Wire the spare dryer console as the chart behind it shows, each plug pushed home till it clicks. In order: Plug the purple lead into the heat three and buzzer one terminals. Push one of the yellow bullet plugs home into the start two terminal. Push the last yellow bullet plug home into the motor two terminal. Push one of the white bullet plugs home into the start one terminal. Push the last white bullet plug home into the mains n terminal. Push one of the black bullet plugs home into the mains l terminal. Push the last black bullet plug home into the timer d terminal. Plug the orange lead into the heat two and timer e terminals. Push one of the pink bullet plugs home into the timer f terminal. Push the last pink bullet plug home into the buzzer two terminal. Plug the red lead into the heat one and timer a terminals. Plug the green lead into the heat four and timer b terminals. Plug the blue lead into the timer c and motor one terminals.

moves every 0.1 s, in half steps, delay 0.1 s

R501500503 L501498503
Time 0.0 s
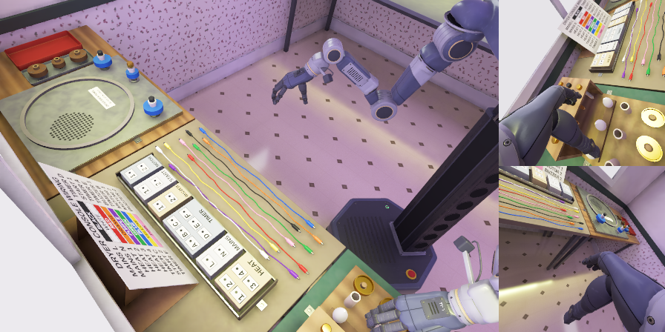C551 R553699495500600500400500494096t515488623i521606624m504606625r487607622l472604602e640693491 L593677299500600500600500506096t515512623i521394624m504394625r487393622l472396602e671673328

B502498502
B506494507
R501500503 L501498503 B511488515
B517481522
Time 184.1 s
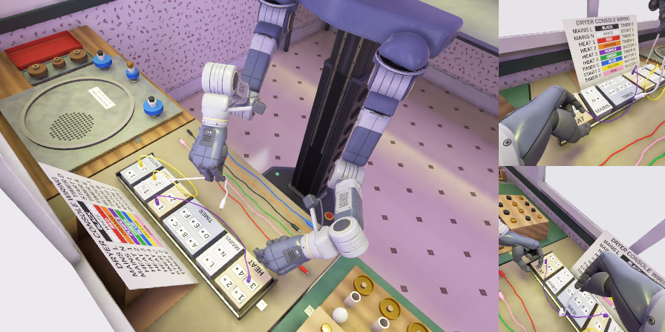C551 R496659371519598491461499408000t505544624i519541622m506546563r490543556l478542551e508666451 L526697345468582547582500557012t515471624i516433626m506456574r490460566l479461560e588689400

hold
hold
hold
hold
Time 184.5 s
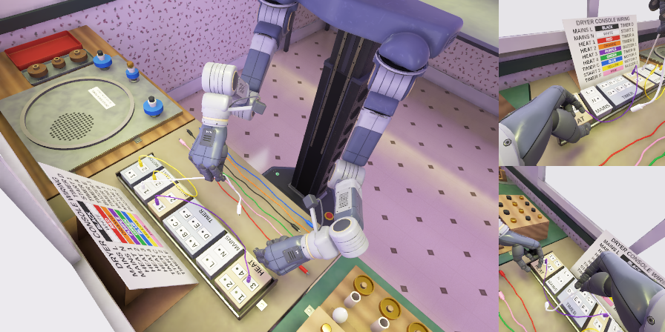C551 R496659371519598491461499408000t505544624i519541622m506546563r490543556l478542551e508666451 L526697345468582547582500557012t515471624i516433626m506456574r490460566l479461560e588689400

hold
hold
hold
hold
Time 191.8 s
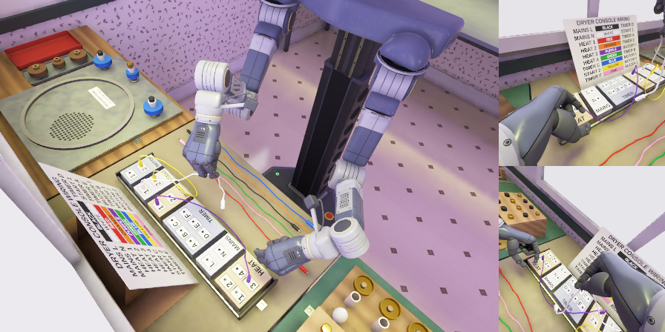C551 R491661374519598491461499408000t507547624i519542622m506546563r490543556l478542551e506668454 L526697345468582547582500557012t515471624i516433626m506456574r490460566l479461560e588689400

hold
hold
L496498511497498501500t500502500i499498499
L491496522493494501500
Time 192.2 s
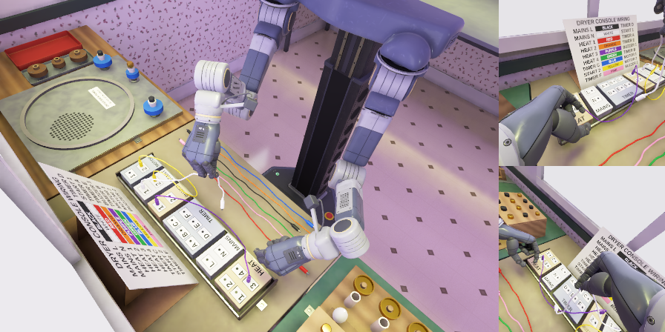C551 R491661374519598491461499408000t507547624i519542622m506546563r490543556l478542551e506668454 L526697345467582547582500557012t515471624i516433626m506456574r490460566l479461560e588689400

L484494541488492504500i499498500
L477492553485490505500
L472492560484488502500
L469492561484488502500
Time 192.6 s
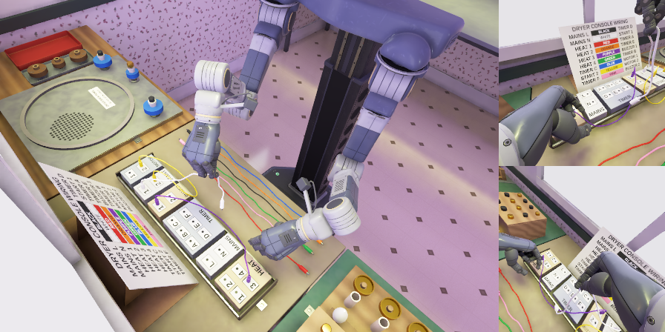C551 R491661374519598491461499408000t507547624i519542622m506546563r490543556l478542551e506668453 L522696354462585536578508562015t514473624i515431626m506456574r490460566l479461560e590693409

L469494561484488502500
L469496561484486502500
L465500559484486502500
L461504555484488502500
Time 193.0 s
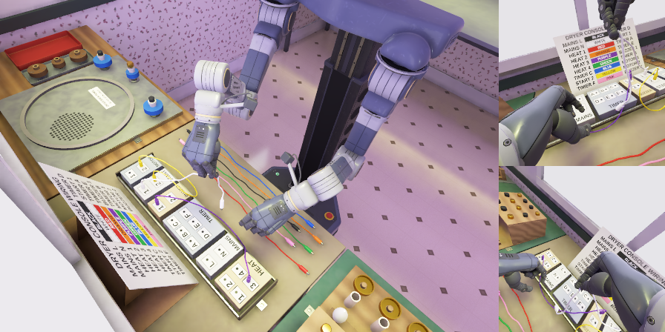C551 R491661374519598491461499408000t507547624i519542622m506546563r490543556l478542551e506668453 L514696367458588521571517568015t514473624i515431626m506456574r490460566l479461560e594698422

L459508548484488502500
L462512541482486501500
L468514530482486501500
L476512523484488502500
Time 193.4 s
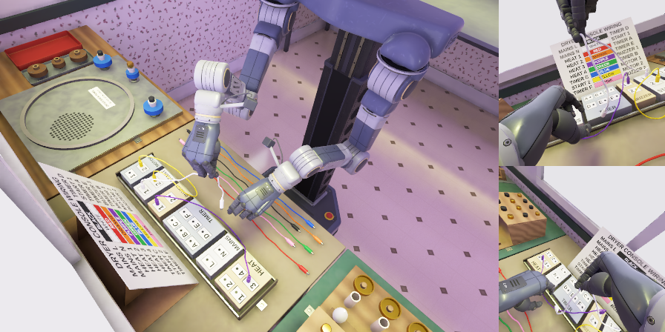C551 R491661375519598491461499408000t507547624i519542622m506546563r490543556l478542551e506668453 L505698376456590505564527572015t514473624i515431626m506456574r490460566l479461560e600699430

L484510517489490500500
L489504511492492499500
L496502505496496500500
hold
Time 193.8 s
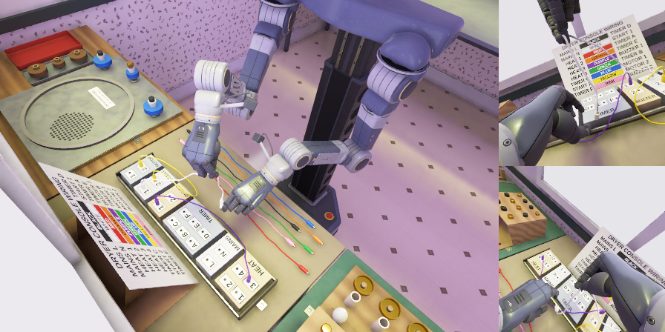C551 R491661375519598491461499408000t507547624i519542622m506546563r490543556l478542551e506668453 L502700378456589495559533574015t514473624i515431626m506456574r490460566l479461560e602699432

hold
hold
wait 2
L493500506501500503500i500502499
L485502511504502506500
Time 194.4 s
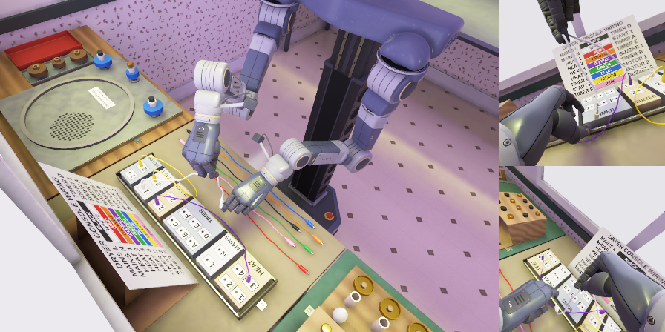C551 R491661375519598491461499408000t507547624i519542622m506546563r490543556l478542551e506668453 L502700378455589495558533574015t514473624i515431626m506456574r490460566l479461560e602699432

L481504514t501496499i501506499l500500499
L481504514t501498500i500501500l500499500
L485504511t500497500i500501500
L490502509t501493499i501505499m500500498r500499498l500500498
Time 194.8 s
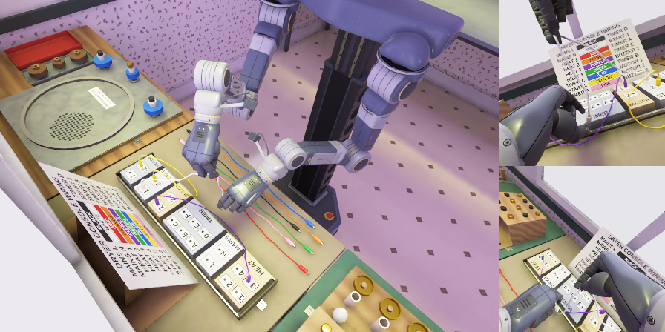C551 R491661375519598491461499408000t507547624i519542622m506546563r490543556l478542551e506668453 L498701381453588497558533574011t515471624i515435625m506456574r490460566l479461559e601699432

L495500507t500501500i499500500m500501500r500499500l500501500
L496500505t500496499i500505499m500500499r500500499l500500499
Lt499504501i499496501m500500502r500500502l500500501
Lm500500501
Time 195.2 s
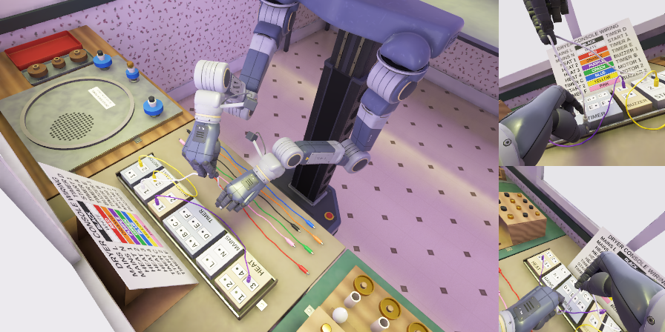C551 R491661375519598491461499408000t507547624i519542622m506546563r490543556l478542551e506668453 L496702382453588497558533574006t515468623i515437625m506456573r490460565l479461559e601699431

L501498503t500500501i500500501
Lt500496500
Li500504500
Lt500496500i500505500
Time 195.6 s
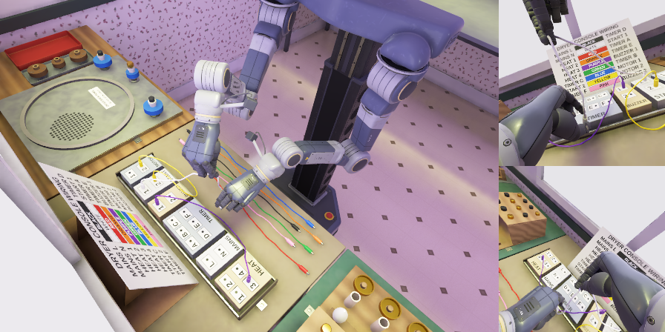C551 R491661375519598491461499408000t507547624i519542622m506546563r490543556l478542551e506668453 L496701382453588497558534574006t515468624i515437626m506457574r490460566l479461559e601699431

Lt500497500
Lt500497500i501505500
Lt500496500i501505500
Lt500498500i501504499
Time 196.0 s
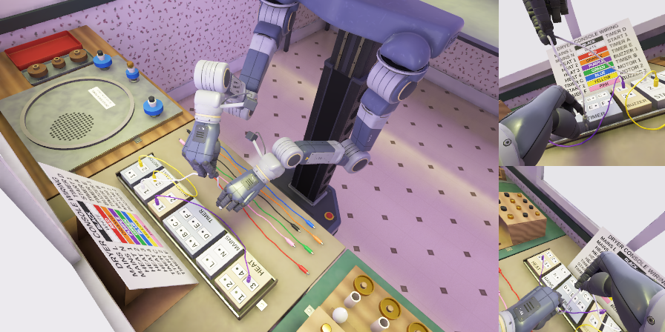C551 R491661375519598491461499408000t507547624i519542622m506546563r490543556l478542551e506668453 L496701382453588497558533574001t515465624i516440626m506457574r490460566l479461559e601699431

Lt501494498i501508497m500500498r500500498l500500499
Lt501489496i502512495m500500497r500500497l501500497
Lt501487495i502513495m500500497
Lm500500497r500500497
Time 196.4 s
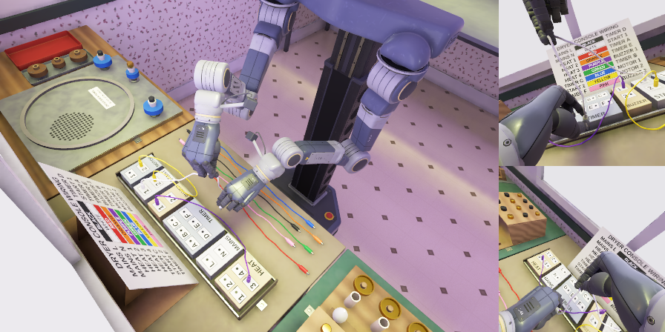C551 R491661375519598491461499408000t507547624i519542622m506546563r490543556l478542551e506668453 L496701382453588497558533574000t515464624i516443625m506456572r490460564l479461558e601699431

Lt501487496i502513496m500500497r500500497l501500498
Lm500500497l500500498
Lm500500497r500500497l500500498
Lm500500497r500500497l500500498
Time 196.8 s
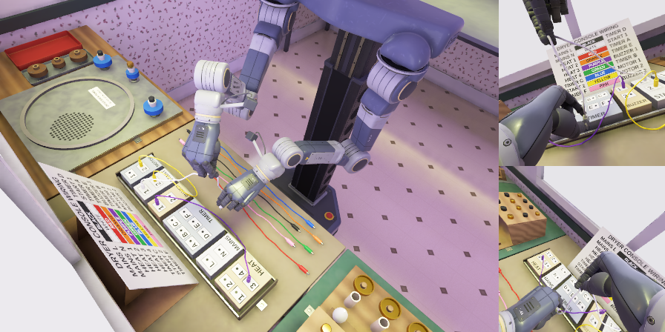C551 R491661375519598491461499408000t507547624i519542622m506546563r490543556l478542551e506668453 L496701382453588497558533574000t515464624i516443626m507456569r491460561l479461555e601699431

hold
Lt502487496i502513495m500500497r500499497l500499498
hold
hold
Lm500499498r499499499l500499499
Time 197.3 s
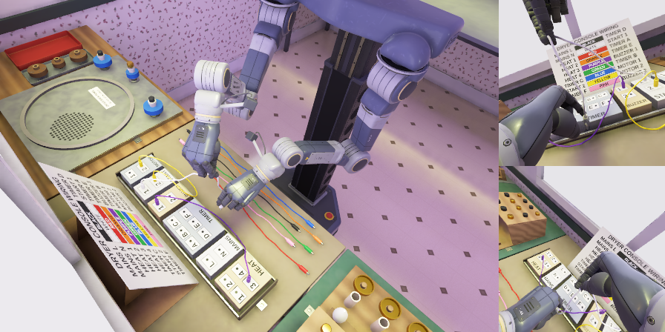C551 R491661375519598491461499408000t507547624i519542622m506546563r490543556l478542551e506668453 L496701382453588497558533574000t515464624i516443626m507456565r491459557l479460552e601699431

hold
hold
R497508512499498497500t509516495i501493497 Lt502485494i502515494r500499499l500499499
R493518523498494495500t509517494 Lt502484494
R486532540496492490500i501492496 Lr500498499
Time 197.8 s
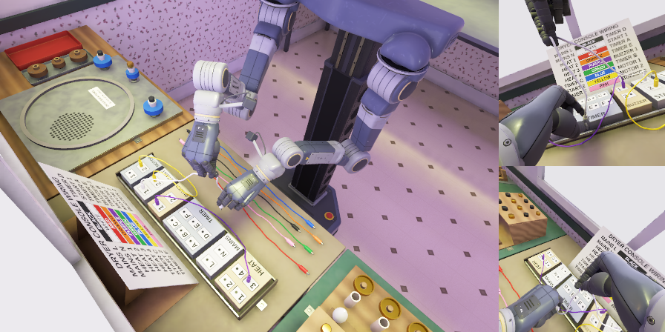C551 R491662376521597490463499407000t507547624i518542622m506546563r490543556l478542551e506669454 L496701382453588497558533574000t515464624i516443626m507455563r490458556l478458551e601699431

R480544555495490485500
R479554563497488486500
R481558563497486486500
R484560561495488485500
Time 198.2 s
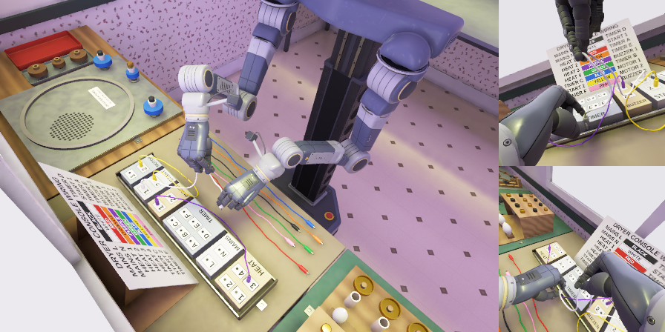C551 R487672388531595490470499405000t508548623i519542622m506546563r490543556l478542551e505678463 L496702382453588497558533574000t515464624i516443626m507455563r490457556l478458551e601699431

R488562558497488486500
R492562553497488486500
R495558545498488484500
R497548535498488484500
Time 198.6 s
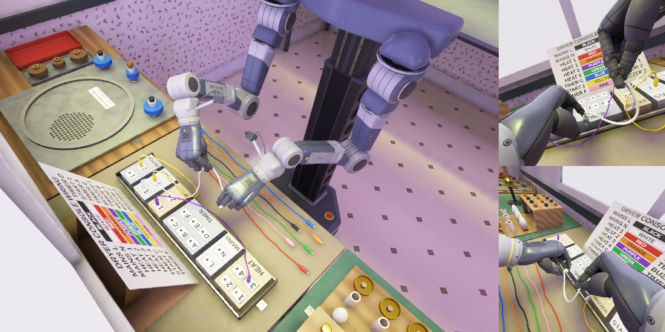C551 R485686400543590490479499402000t508548623i519542622m506546563r490543556l478542551e508687474 L496701382453588497558533574000t515464624i516443626m507455563r490457556l478458551e601699431

R498538527499490487500t508515495
R499524519500492489500t508506498i500499499m500498502r500499502l500499501
R499514513500494494500t507490501i498513503m500499503r500498507l500499503
R500506506499496497500t507479501i497525503m500499506r500498506l501497506
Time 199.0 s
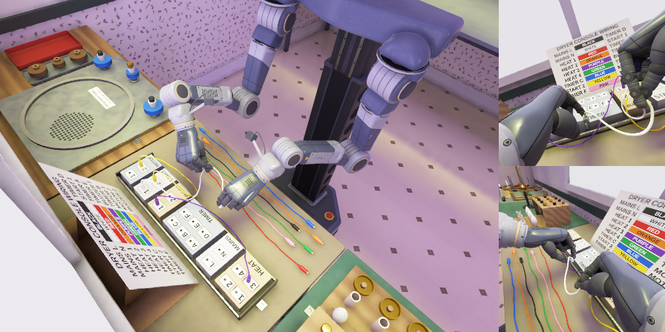C551 R484693405552585493486500401000t508548623i519542622m506545563r490542557l478541551e509689479 L496701382453588497558533574000t515464624i516443626m507455563r490457556l478458551e601699431

Rt507475502i496528504m500499509l501498507
Rt509472502i496531504m500499508r500500502
Rt503489500i498511501m500499504r500500502
R501494503501500498500t500498500i499501500m500500502r500500502
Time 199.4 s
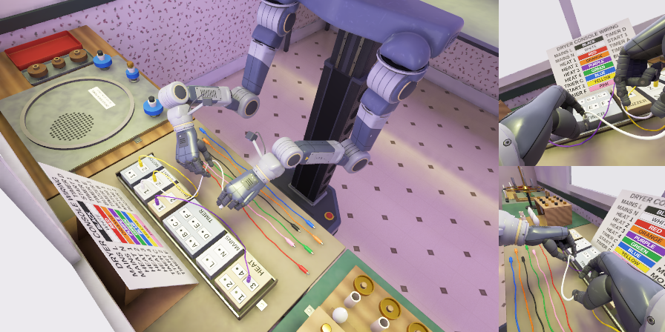C551 R484694406553585493487500401018t516524624i515571625m506544573r490541563l479539559e508689479 L496701382453588497558534574000t515464624i516443626m507455563r490457556l478458551e601699431

R498486506500498496500t499503500i500496500m500500501r500500502l500500501 L502498501
R493476512499496493500t499502500r500500502 L501498492503498499500
R490468515499494491500 L502496484507498499500
R490466515499494491500 L504494469512498498500
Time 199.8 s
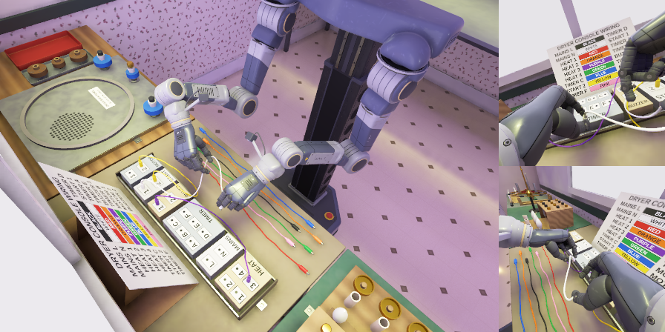C551 R483690407556583494489500401015t516525624i515569625m506543574r490540565l478539560e507688478 L496701381454589498558532575000t515464624i516443626m507455563r490457556l478458551e600699431

R492470514499494491500r500500501 L503494454513496499500
R496478511500494494500 L505494446514496497500
R497486507500496496500t499500501 L505492444514496497500t503484494
L505492446514494497500
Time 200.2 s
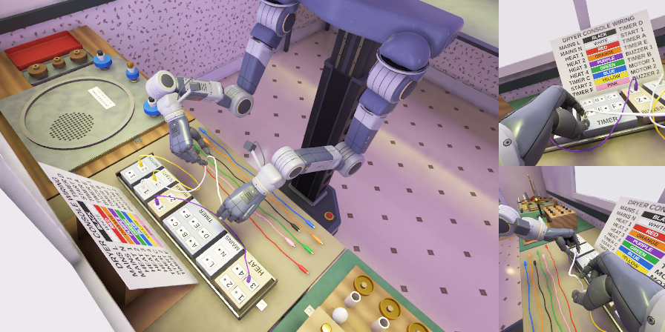C551 R481685410561579496494500400015t515525624i515568625m506543574r490540566l478539560e503685476 L497700370455589506556523579000t515464624i516443626m507455563r490457556l478458551e594698426

L504494448514494497500
L505496446513496499500
L504502448513496499500
L502512453513494499500
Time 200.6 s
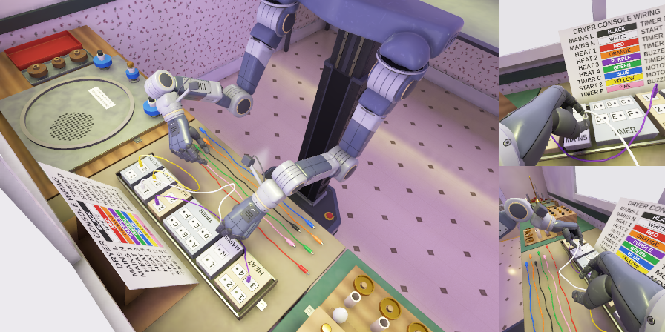C551 R481684410561579496494500400015t515526625i515568625m506543574r490540566l478539560e502685475 L497700358456589515554513583000t516463624i516443626m507455563r490457556l478458551e587695419

L502522464513494499500
L501526477509496499500
L501522486504498500500
L501516492
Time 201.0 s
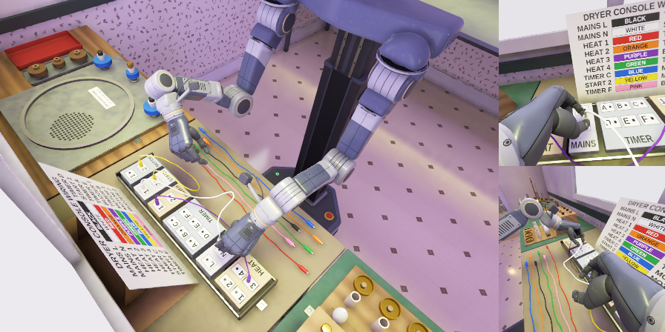C551 R481684410561579496494500400015t515526625i515568625m506543574r490540566l478539560e502685475 L497705351457588521551505586000t516463624i516443626m507455563r490457556l478458551e584693414

L500508496
L500502500
hold
hold
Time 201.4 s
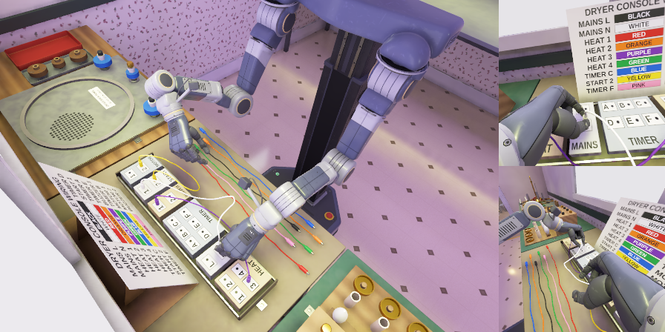C551 R481684410561579496494500400015t515526625i515568625m506543574r490540566l478539560e502685475 L497706350456587521551505586000t516463624i516443626m507455563r490457556l478458551e584693414

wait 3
L502500501
R502498501
hold
hold
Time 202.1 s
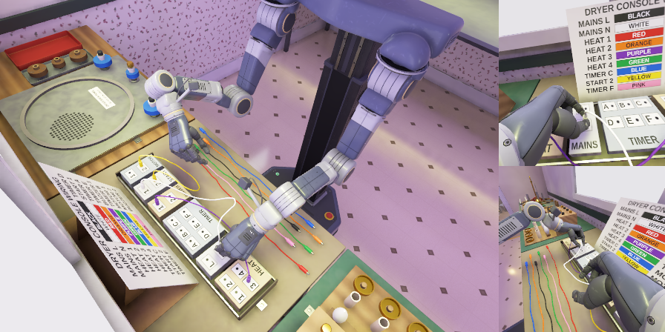C551 R481684410561579496494500400015t515526625i515568625m506543574r490540566l478539560e502685475 L497707350456587521551505586000t516463624i516443626m507455563r490457556l478458551e584693414

R502500501
L502500501505500504500
L504502501513500512500
L504506500514498512500
L504508501
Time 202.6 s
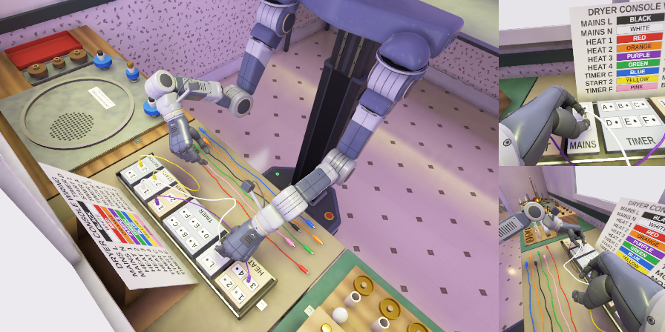C551 R481684410561579496494500400015t515526625i515568625m506543574r490540566l478539560e502685475 L497707350452584526551502586000t516463624i516443626m507455563r490457556l478458551e584693414

L501506503
L501504503
L502504501
L502506501
